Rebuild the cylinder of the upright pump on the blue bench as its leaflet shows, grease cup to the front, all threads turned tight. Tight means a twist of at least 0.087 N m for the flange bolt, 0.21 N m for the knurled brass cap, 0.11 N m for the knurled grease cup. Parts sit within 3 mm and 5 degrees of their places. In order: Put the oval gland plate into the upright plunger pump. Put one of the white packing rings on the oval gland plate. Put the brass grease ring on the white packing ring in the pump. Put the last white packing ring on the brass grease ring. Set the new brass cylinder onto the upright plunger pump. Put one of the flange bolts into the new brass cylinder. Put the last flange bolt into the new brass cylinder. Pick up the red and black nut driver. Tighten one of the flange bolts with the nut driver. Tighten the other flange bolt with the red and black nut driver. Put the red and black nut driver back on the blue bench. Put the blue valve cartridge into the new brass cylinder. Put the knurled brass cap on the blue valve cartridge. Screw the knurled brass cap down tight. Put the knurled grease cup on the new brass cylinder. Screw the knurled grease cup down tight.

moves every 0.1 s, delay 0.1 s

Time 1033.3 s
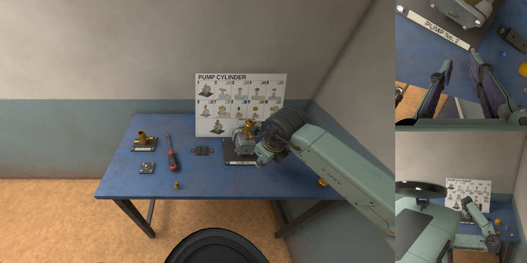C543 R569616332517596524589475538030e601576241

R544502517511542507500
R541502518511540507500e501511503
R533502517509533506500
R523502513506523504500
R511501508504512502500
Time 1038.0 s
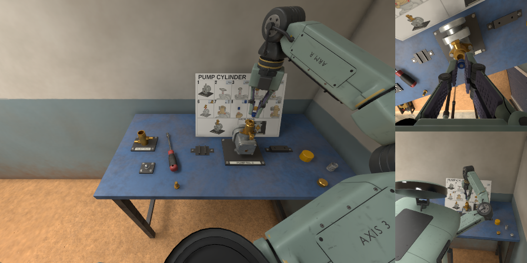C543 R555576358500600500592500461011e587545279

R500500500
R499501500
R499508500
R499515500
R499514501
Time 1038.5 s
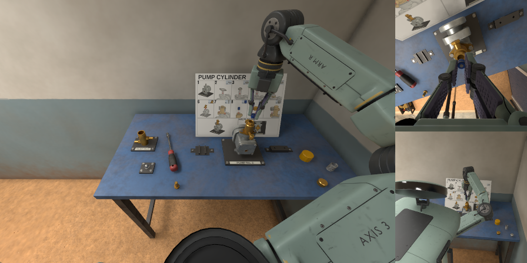C543 R555578358500600500592500461011e588545279

R500510500
R500508500
R500507500
R500506500
R500506500
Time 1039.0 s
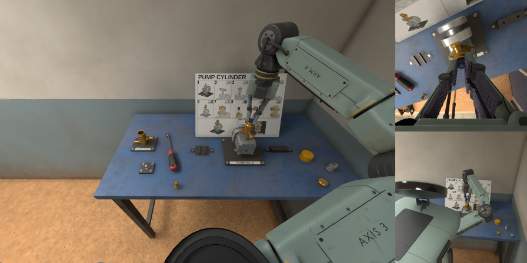C543 R555583358500600500592500461011e589548279

hold
hold
R500501500499500500510
hold
R500501500500500500500
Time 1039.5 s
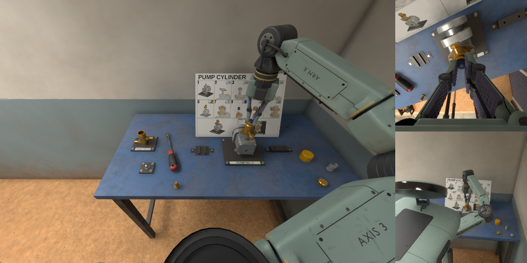C543 R555584358500600500592500461013e589549279

hold
hold
hold
hold
hold
R504491497501498499500
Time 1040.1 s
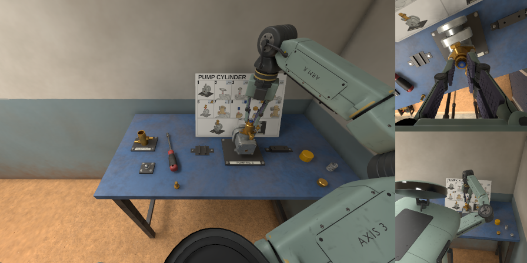C543 R555584358500600500592500461021e589549279

R510482493504495497500
R525485482510486492500
R540497472514477487524
R549509467511472486500
R550517467506472486500e512516435
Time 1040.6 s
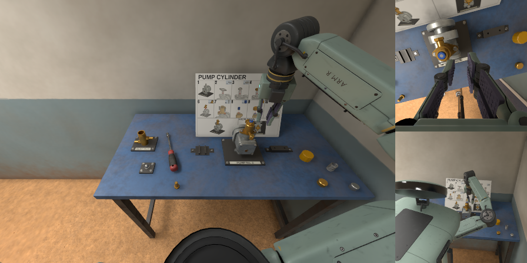C543 R566579351510598515598492481022e594549264

R549525467501473487500e506515440
R546529468496474488500
R546534469493474489500
R547535469492475489500
R545534469491476490500
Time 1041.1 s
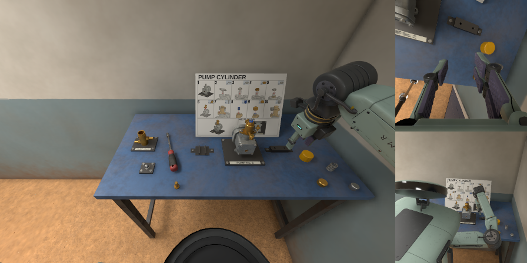C543 R592593333522594524590471531046e598561234

R544534471490476491500
R543534471490477491500
R540531473492478492500
R530523480494483494500
R519515487495489496500
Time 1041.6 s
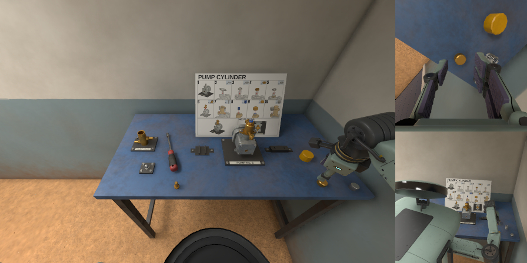C543 R616612317528594520562466571046e595572216

R509507494
R503502497499499499500
hold
hold
R503507507493500510500
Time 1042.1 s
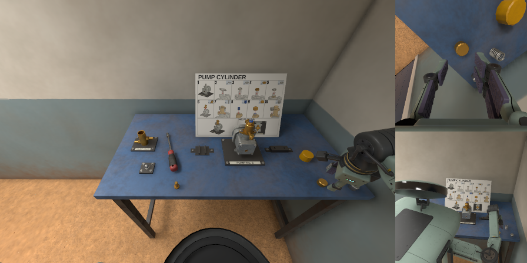C543 R621616314530594519553467578046e594574213

R506515513487500520500
R505519515487500521500
R503520511490500516500
R501520506495500509500
R501519502
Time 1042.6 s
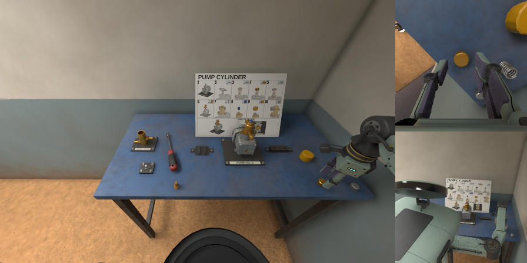C543 R623623319503600502558497581046e599574231

R501511500500500500500
R500503500
hold
hold
R500500500500500500474
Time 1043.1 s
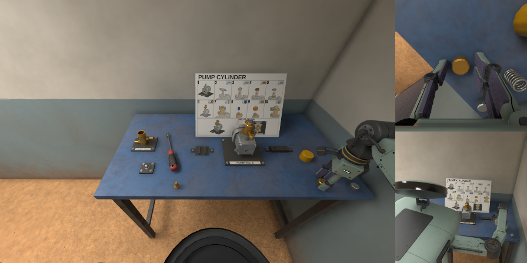C543 R623629319500600500558500581046e600576233

hold
hold
hold
hold
hold
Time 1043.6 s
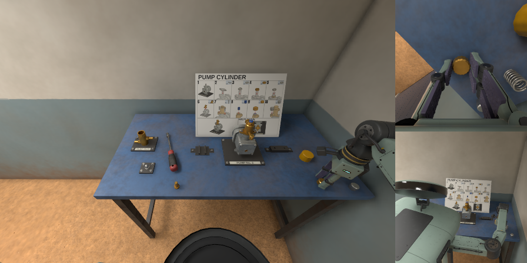C543 R623629319500600500558500581029e600576233

hold
hold
hold
hold
R498488501501498499500
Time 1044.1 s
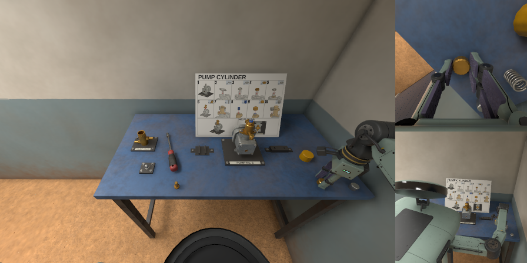C543 R623629319500600500558500581028e600576233

R495476503502494497500
R484468509505483492500
R472466517507472487500e498490493
R465464521507465484500e498489496
R463464523505462484500e498484500
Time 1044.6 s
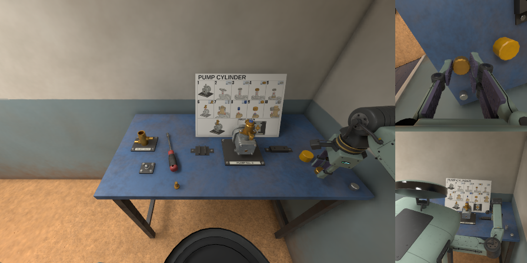C543 R616616324511599509535488593028e599572230

R461464523501460486500
R457462525498458488500
R457462525496458490500
R457463524494459492500
R457465525492459493500
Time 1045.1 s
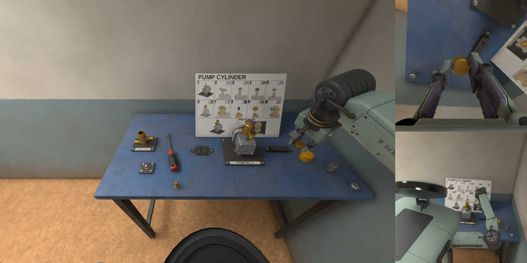C543 R594595336523594525457487590028e598561236

R457468525491459494500
R456472525488458496500
R456477524486459498500
R458484524485461502500
R461489522484463504500
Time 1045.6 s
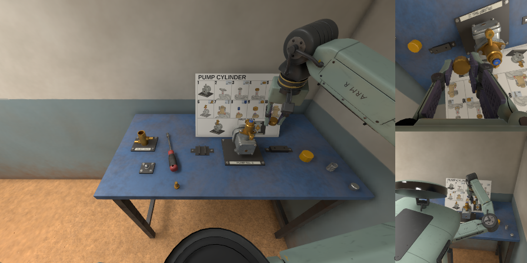C543 R568578351511598518404506526028e595550259

R469495517486470505500
R477498512489479505500
R488500506494489503500
hold
hold
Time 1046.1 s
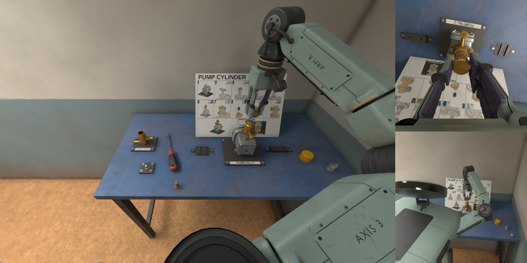C543 R555576358500600500401500484028e588548281

hold
R501508500
R501516501
R501516501
R500511500
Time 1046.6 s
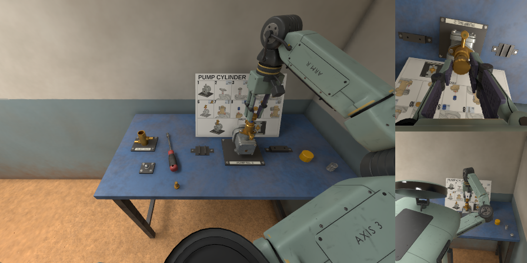C543 R555579358500600500401500485028e589551280

R500508499
R500507500
hold
R500501500
hold
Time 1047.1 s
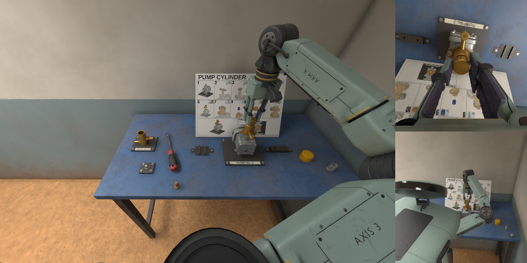C543 R555584358500600500401500485028e590553280

hold
R501500500500524500500
R500500500500548500500
R500500500500557500500
R500500500500557500500
R501500500500557500500
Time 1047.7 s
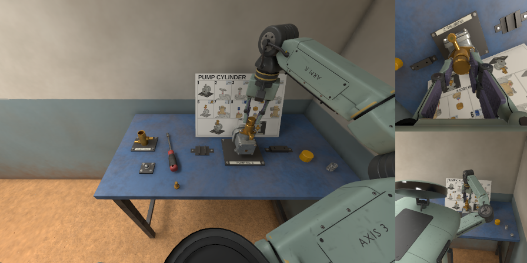C543 R555584358500600500414500551028e589549278

R501500500500558500500
R501500500500559500500
R501500500500558500500e497492497
R501500500500557500500e498496499
R501500500500559500500e500500500
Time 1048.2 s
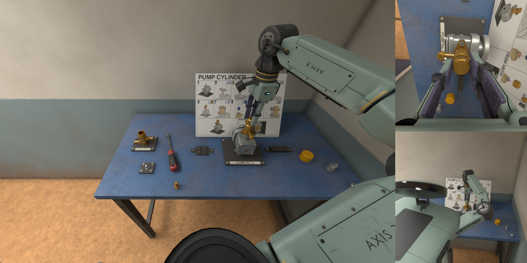C543 R555584358500600500505500600028e587541275

R501500500500557500500e501502501
R501500500500559500500e500501501
R501500500500557500500e500500501
R501500500500557500500e500500501
R501500500500558500500e500499500
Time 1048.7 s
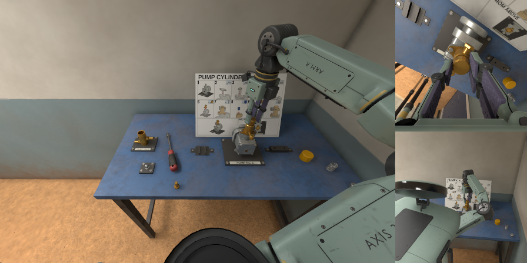C543 R555584358500600500591500541028e587541275

R501500500500557500500e499499500
R501500500500558500500e499499500
R501500500500558500500e500499500
R501500500500559500500e501502501
R501500500500558500500e500500500
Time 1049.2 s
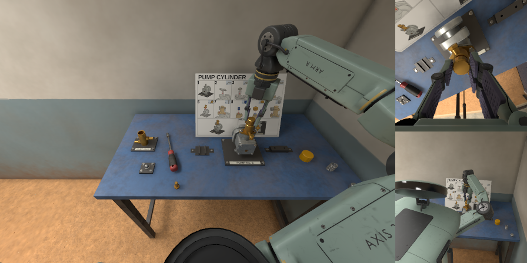C543 R555584358500600500585500448028e587540275

R501500500500558500500e501502499
R501500500500557500500e500499499
R501500500500557500500e500500500
R501500500500558500500e499497498
R501500500500559500500
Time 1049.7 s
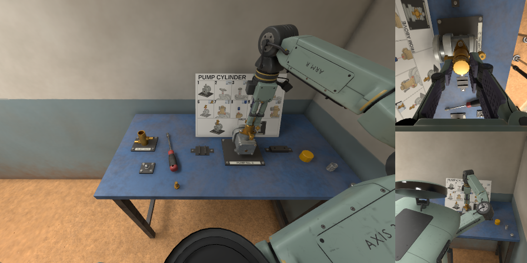C543 R555584358500600500482500402028e587541275

R501500500500554500500e499496497
R501500500500534500500
R501500500500512500500e502504501
hold
hold
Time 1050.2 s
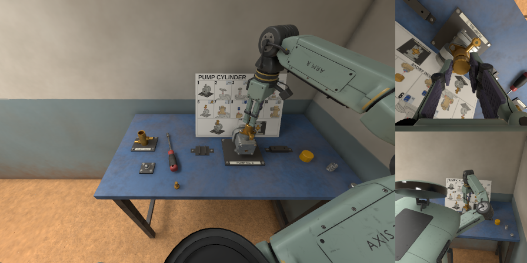C543 R555584358500600500427500431028e586539275

R501500500500500500511
hold
hold
hold
R499500500500495500500
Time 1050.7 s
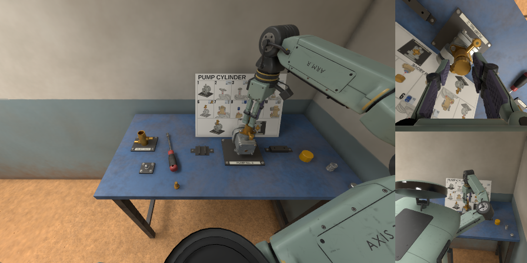C543 R556584358500600500427500432039e586540275

R499500500500476500500
R499501500500456500500
R500501500500447500500
R500500500500445500500
R500499501500445500500e504518509
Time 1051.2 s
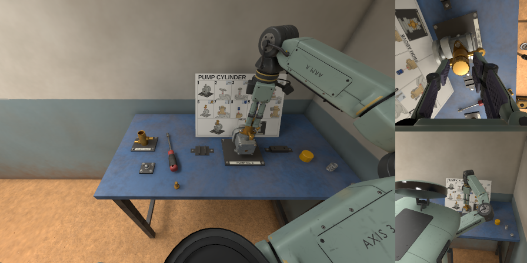C543 R556584358500600500483500401040e588544276

R500500500500444500500
R500501500500445500500e500502502
R500500500500445500500
R500499500500445500500e499497500
R500501500500446500500
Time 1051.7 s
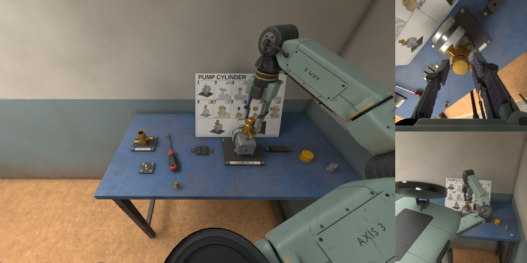C543 R555584358500600500577500437039e590550279

R500500500500446500500e500499499
R500500500500446500500e499497499
R500499500500445500500e500500500
R500500500500446500500e500498499
R500500500500445500500
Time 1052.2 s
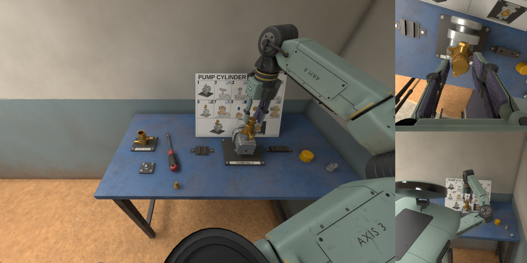C543 R555584358500600500594500535039e589550279

R500500500500446500500e500499499
R500501500500446500500e500499499
R500500500500444500500e499498499
R499500500500444500500e500500500
R500500500500445500500e500501501
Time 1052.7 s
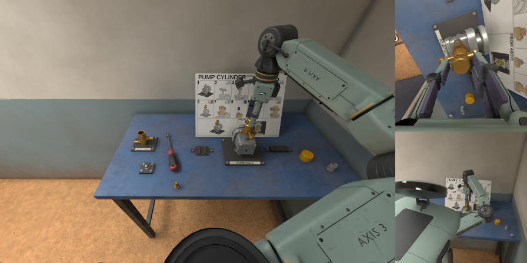C543 R555584358500600500518500598039e589549279

R500500500500445500500e500498499
R500500500500446500500
R500500500500446500500e500499499
R500500501500449500481e499498499
R500499500500468500500
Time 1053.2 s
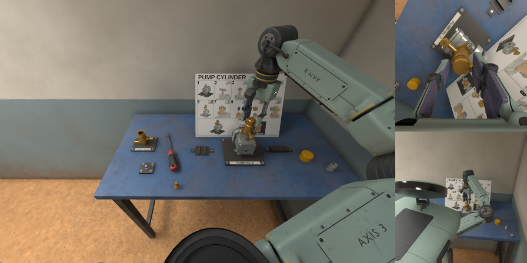C543 R555585358500600500432500574040e590550278

R500500500500489500500
hold
hold
hold
hold
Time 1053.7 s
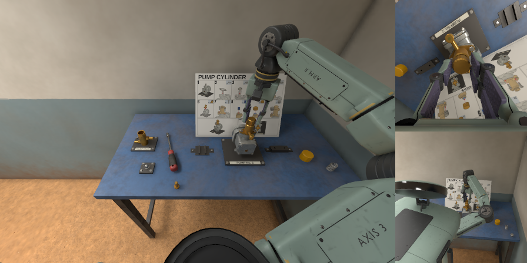C543 R555584358500600500414500551029e590550279

hold
hold
hold
R500500500500504500500
R500500500500524500500
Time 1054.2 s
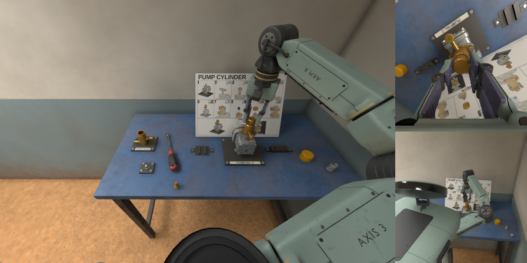C543 R555584358500600500415500552028e590550279

R500500500500545500500
R500500500500554500500
R500500500500556500500
R500500500500556500500
R500500500500558500500e497491497
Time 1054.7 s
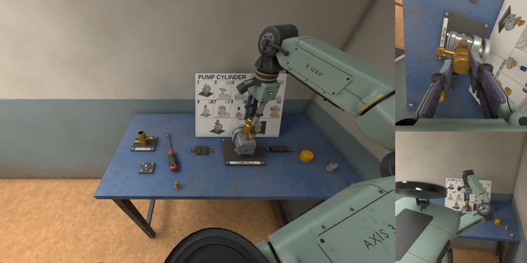C543 R555584358500600500485500599028e588543276

R500500500500557500500e498495499
R500500501500557500500e500501501
R500500501500558500500e499499500
R500500501500557500500e500501501
R500500501500557500500e501502501
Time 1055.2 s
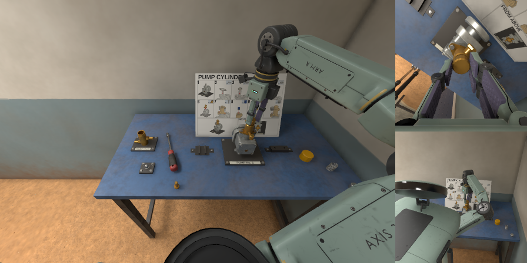C543 R555584358500600500573500568028e587540275

R500500501500557500500e501502501
R501500501500557500500e500500500
R501500501500558500500e500500500
R501500501500556500500e500500500
R501500501500557500500e500500500
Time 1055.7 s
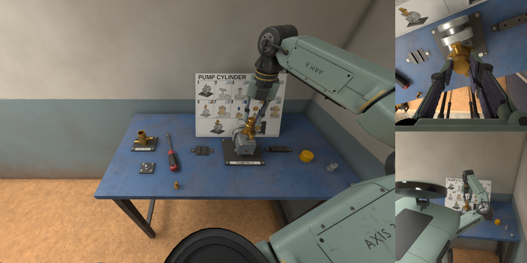C543 R555584358500600499590500457028e587541276

R501500501500557500500e500500500
R501500500500557500500e500500499
R501500500500558500500e500500499
R501500500500557500500e500500500
R501500500500557500500e502503501
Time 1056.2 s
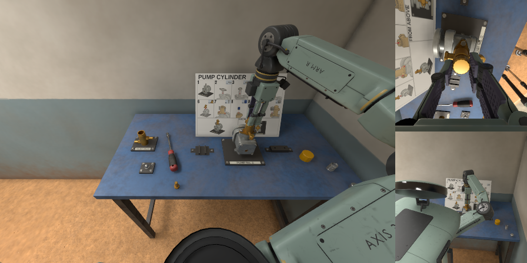C543 R555584358499600500506500400028e587540275

R501500500500554500500e501501500
R501500500500534500500
hold
hold
hold
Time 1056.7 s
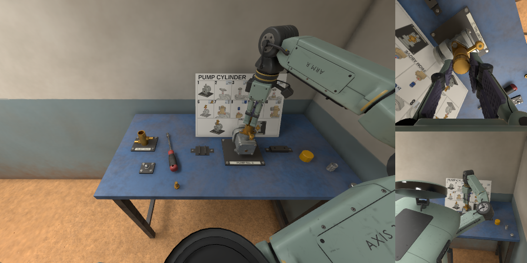C543 R555584358499600500446500416028e587541275

R501500500500500500511
hold
hold
hold
hold
hold
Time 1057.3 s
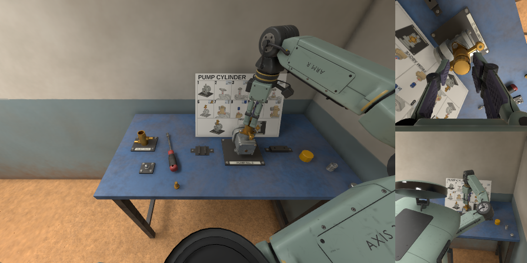C543 R555584358499600500446500416040e587541275

R499500500500487500500
R499500500500464500500
R500500500500449500500
R500500500500444500500
R500500500500443499500e505520509
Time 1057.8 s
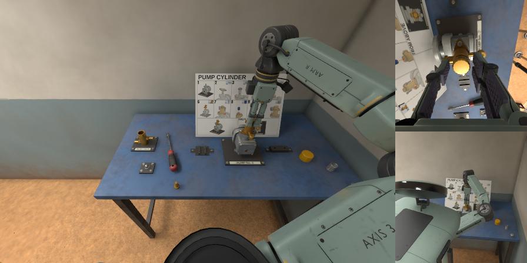C543 R555584358499600500500500400040e588544277

R500501500500443499500e503514506
R500501500500443500500e500502501
R500500500500443500500
R500499500500443500500e500498499
R500500500500444500500
